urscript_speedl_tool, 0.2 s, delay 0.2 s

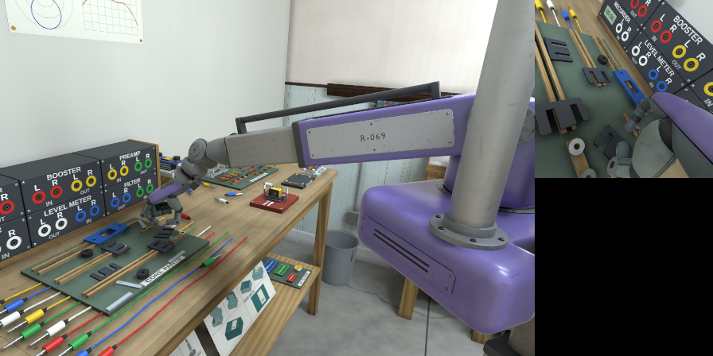R -259 435 840, 0 100 0, -100 0 -8, 1, tips 17 32 102, 18 64 103, 7 32 76, -9 29 70, -17 31 61. Base. Camera 466, 2 32 95, 100 -5 0

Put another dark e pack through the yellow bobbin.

speedl(in_tool([0.000, 0.000, 0.000, 0.00, 0.00, 0.00]), a=5)
rq_move(251)
set_thumb([-0.003, 0.006, 0.007])
set_index([0.002, -0.012, 0.004])
set_middle([0.000, 0.012, 0.034])
set_ring([0.000, 0.009, 0.030])
set_little([-0.005, 0.003, 0.030])
set_base([0.000, 0.000, 0.00])
